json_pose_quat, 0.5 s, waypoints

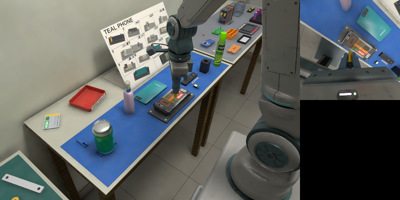R 391 -144 852, 0 1 -100, 57 -82 -1, 14. Base. Camera 120 431 1359, 41 -62 -67, -84 -55 0
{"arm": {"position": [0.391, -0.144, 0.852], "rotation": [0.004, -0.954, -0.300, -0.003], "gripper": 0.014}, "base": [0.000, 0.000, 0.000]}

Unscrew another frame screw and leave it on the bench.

{"arm": {"position": [0.390, -0.144, 0.849], "rotation": [0.005, -0.611, -0.792, -0.001], "gripper": 0.000}}
